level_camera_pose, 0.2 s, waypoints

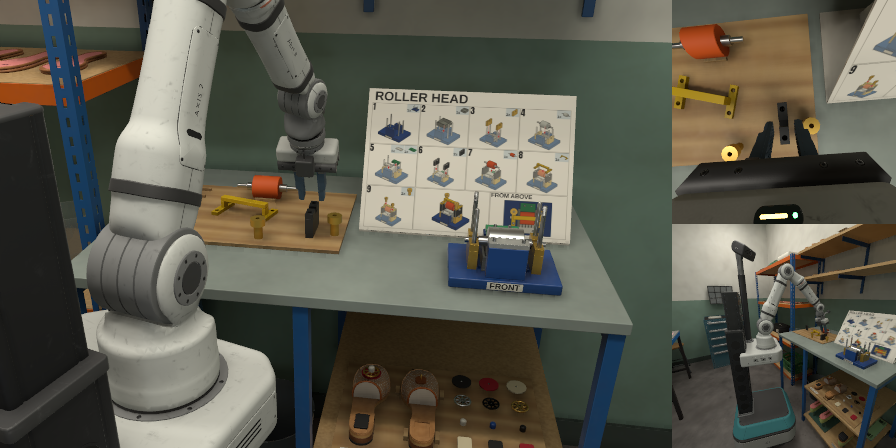R -44 454 1153, 5 94 34, 99 0 -15, 29. Base. Camera 547, 0 41 91, 100 -1 0
R489613538505594534599500485029 B500500500

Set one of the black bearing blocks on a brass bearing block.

R489618538505594534599500485029
